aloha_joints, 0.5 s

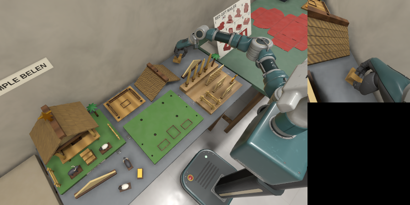R joints 79 55 -86 63 102 -49 -26, 675 -349 59, 0 0 -100, 89 46 0, 13, tips 16 32 124, 24 60 125, 6 59 125, -10 40 62, -20 38 54. Torso joints 638. Base. Camera 205 407 897, 36 -36 -86, -74 -68 -2
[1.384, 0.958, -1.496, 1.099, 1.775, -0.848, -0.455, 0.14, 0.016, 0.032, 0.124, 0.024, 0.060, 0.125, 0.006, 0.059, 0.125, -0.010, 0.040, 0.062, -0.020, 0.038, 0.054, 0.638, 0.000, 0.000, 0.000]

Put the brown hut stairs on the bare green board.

[1.468, 0.994, -1.476, 1.236, 1.878, -1.010, -0.613, 0.00, 0.017, 0.047, 0.119, 0.023, 0.054, 0.123, 0.005, 0.050, 0.122, -0.010, 0.040, 0.062, -0.020, 0.038, 0.054, 0.637, 0.000, 0.000, 0.000]
